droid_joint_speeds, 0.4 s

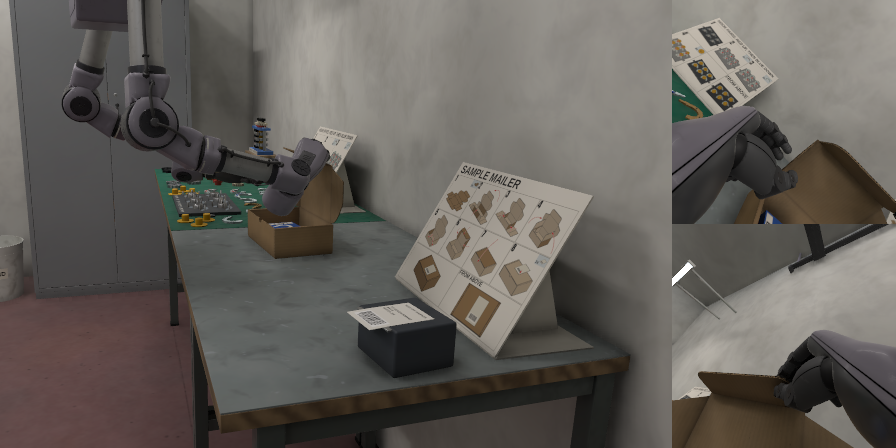R joints -8 9 84 140 -57 -111, 439 -86 247, 59 78 -21, 34 0 94, 0, tips 15 41 123, 21 53 125, 5 52 125, -12 43 56, -28 41 51. L joints -23 14 93 146 -26 -52, 393 164 183, 55 -83 -10, -84 -54 -6, 23, tips 14 -28 124, 22 -66 125, 5 -66 126, -11 -40 66, -27 -38 59. Torso joints 678. Base. Camera -159 -1442 420, 43 87 -23, 90 -44 3

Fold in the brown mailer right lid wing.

[-0.01, 0.00, 0.00, 0.00, 0.00, 0.00, 1.00, 0.004, 0.001, 0.002, 0.000, 0.000, 0.000, 0.000, -0.001, -0.003, 0.000, 0.000, 0.000, 0.000, 0.000, 0.000, 0.23, 0.17, -0.28, 0.44, -0.63, -1.14, 0.76, 0.000, 0.000, 0.000, 0.000, 0.000, 0.000, 0.000, 0.000, 0.000, 0.000, 0.000, 0.000, 0.000, 0.000, 0.000, 0.000, 0.000, 0.000, 0.000]
